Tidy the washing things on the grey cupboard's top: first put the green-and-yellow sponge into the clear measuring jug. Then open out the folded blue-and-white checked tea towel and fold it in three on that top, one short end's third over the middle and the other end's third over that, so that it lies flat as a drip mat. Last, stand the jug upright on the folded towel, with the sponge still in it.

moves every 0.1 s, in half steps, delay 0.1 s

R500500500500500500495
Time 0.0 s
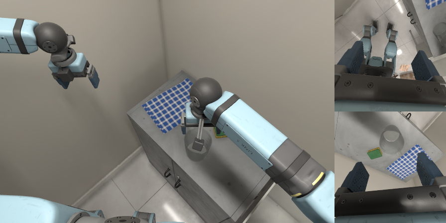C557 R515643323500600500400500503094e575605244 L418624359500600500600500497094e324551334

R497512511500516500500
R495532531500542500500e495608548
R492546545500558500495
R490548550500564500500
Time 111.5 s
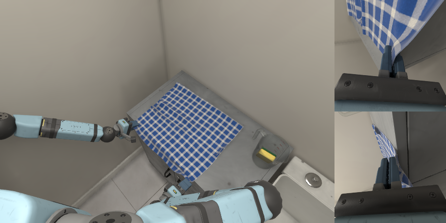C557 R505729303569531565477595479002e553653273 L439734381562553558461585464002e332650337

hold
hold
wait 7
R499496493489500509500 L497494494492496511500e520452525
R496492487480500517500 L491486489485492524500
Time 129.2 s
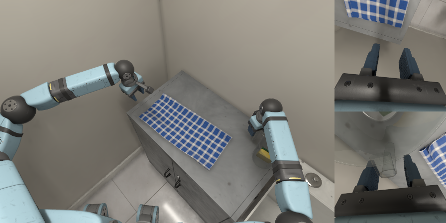C557 R585711352501600500405500470049e575665251 L449685392507599508434511426040e356639346

R501502493
hold
R500500500500500500460
R500500500500500500460
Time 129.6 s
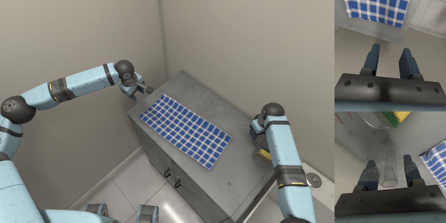C557 R586712350500600500405500470049e575664250 L449685392507599508434511426040e356639346

R500500500500500500460
R500500500500500500461
hold
hold
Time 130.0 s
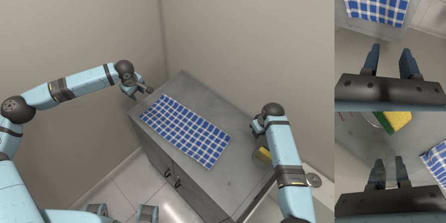C557 R586712350500600500405500470022e575664250 L449685392507599508434511426040e356639346

hold
hold
hold
hold
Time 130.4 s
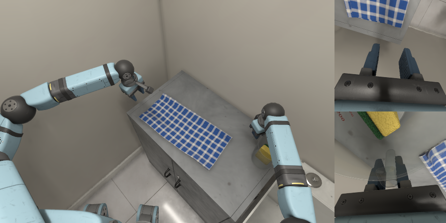C557 R586712350500600500405500470022e575664250 L449685392507599508434511426040e356639346

R494478503
R487456507
R479448510
R473452513
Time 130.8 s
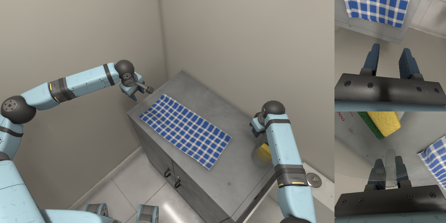C557 R584706351500600500405500470022e575664251 L450685392507599508434511426040e356639346

R462466519
R449478526
R438488532
R428494536
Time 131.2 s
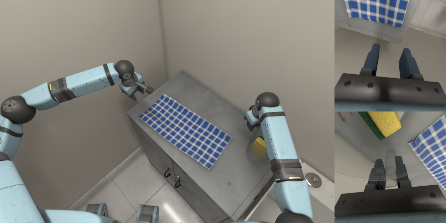C557 R575699356500600500405501470022e574665257 L450685392507599508434511426040e356639346

R425496536
R424498537e492506545
R424498537e490502547
R424498537
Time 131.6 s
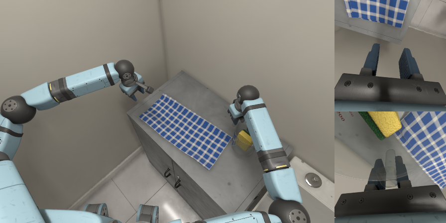C557 R558699364500600500405501470022e572667267 L450685392507599508434511426040e356639346

R425498536
R427498537
R425498539
R424498537
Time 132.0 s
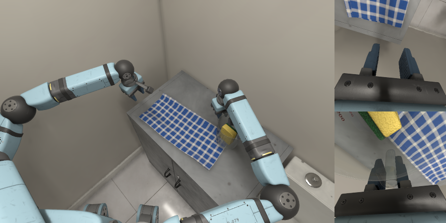C557 R541699372500600500405501470022e569669279 L450685392507599508434511426040e356639346

R424498537
R425498536
R425498536
R427500537e471498555
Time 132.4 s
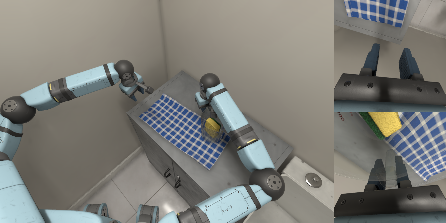C557 R525698380500600500405501470022e563672292 L450685392507599508434511426040e356639346

R434502533e469500554
R441506529e471508547
R452514523e475512537
R461518520e479508530
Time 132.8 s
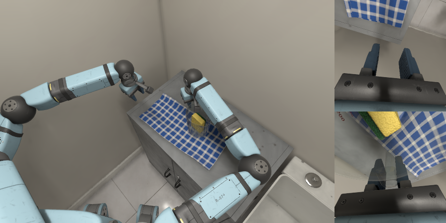C557 R510700387501600500405501470022e557673302 L449685392507599508434511426040e356639346

R466522517e483506523
R468524516
R470526513
R472524511
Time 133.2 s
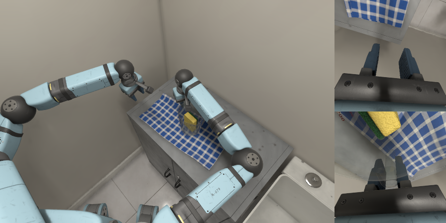C557 R504704391500600500405501470022e554674306 L449685392507599508434511426040e356639346

R483514509
hold
hold
hold
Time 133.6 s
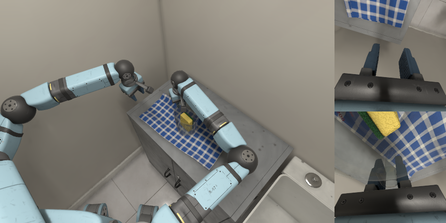C557 R500708393500600500405500470022e552676308 L449685392507599508434511426040e356639346

R501498499497500500500
hold
R500502500
R500508500
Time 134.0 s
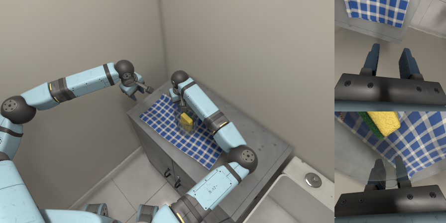C557 R500708393500600500405500470022e552676308 L449685392507599508434511426040e356639346

R500510500
R500510500
R500510500
R499508499
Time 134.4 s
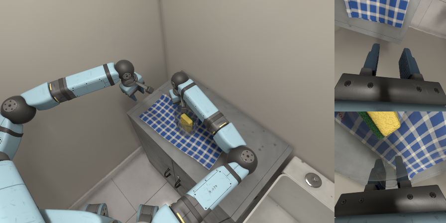C557 R500710393500600499405500470022e552676308 L450685392507599508434511426040e356639346

R499504499
hold
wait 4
R500496500
hold
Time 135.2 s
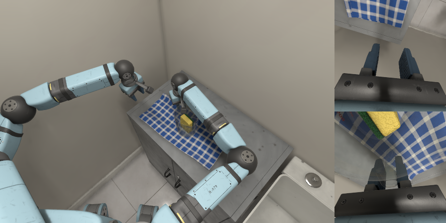C557 R500711393500600500405500470022e552677308 L449685392507599508434511426040e356639346

hold
hold
R500502500
R500504500
R500504500
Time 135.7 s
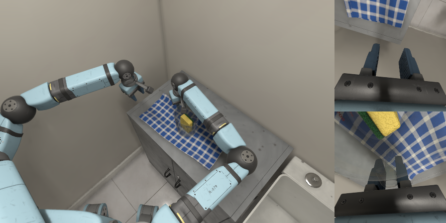C557 R500711393500600500405500470022e552677308 L449685392507599508434511426040e356639346

R500506500
hold
R500500500
hold
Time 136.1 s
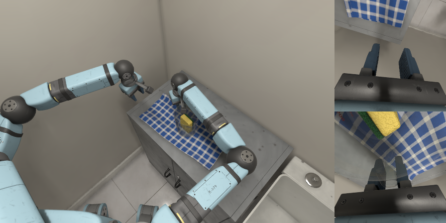C557 R500711393500600499405500470022e551677308 L449685392507599508434511426040e356639346

hold
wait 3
R501500499500500500514
hold
R500500500
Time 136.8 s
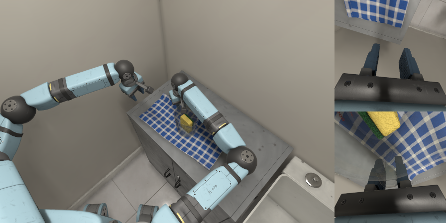C557 R500711393500600499405500470028e552677308 L449685392507599508434511426040e356639346

hold
R500500500500500500514
hold
R500498500
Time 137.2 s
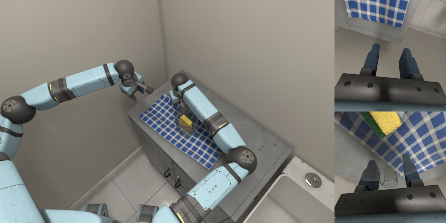C557 R500711393500600499405500470050e552677308 L449685392507599508434511426040e356639346

R499496501
R499488504
R499464504
R499438504
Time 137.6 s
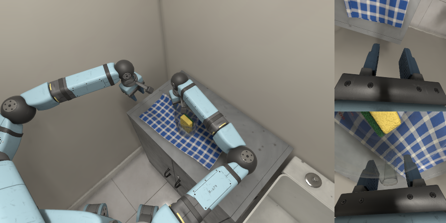C557 R500710393500600499405500470050e551677309 L449685392507599508434511426040e356639346

R499426504
R499426501
R501432496
R507438487
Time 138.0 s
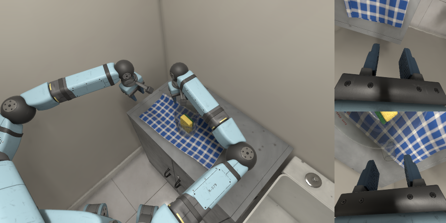C557 R500693394500600499405500470050e550671311 L449685392507599508434511426040e356639346

R518450465e524472473
R528462443e542460449
R539474426e549474433
R543480416e552488422
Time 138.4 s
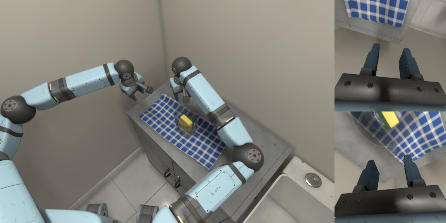C557 R504683384500600500405500470050e558664301 L449685392507599508434511426040e356639346

R543484413500500500500
R545484412
R545484412
R545484412
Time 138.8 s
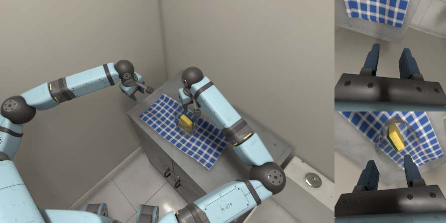C557 R514679365501600500405501470050e567663283 L449685392507599508434511426040e356639346

R545482412
R545482412
R545484412
R542486418
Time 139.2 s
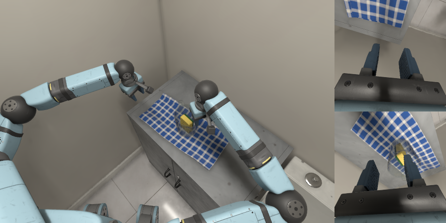C557 R524676346501600500405501470050e574662262 L449685392507599508434511426040e356639346

R525490449
R508496483
hold
R500502503
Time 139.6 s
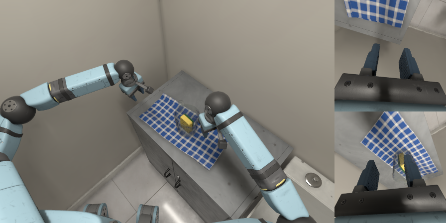C557 R528674337500600500405500470050e575661255 L449685392507599508434511426040e356639346

hold
hold
hold
hold
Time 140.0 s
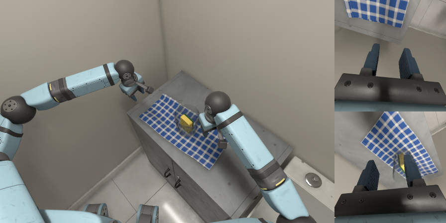C557 R528674337500600500405500470050e575661255 L450685392507599508434511426040e356639346

hold
hold
hold
hold
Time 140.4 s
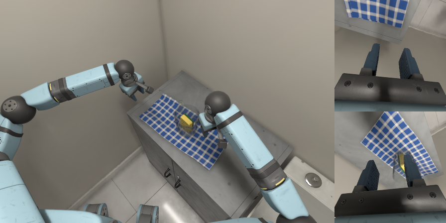C557 R528674337501600500405500470050e575661255 L450685392507599508434511426040e356639346

hold
hold
hold
hold
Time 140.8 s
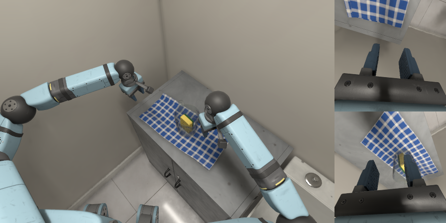C557 R528674337501600500405500470050e575661255 L450685392507599508434511426040e356639346

done
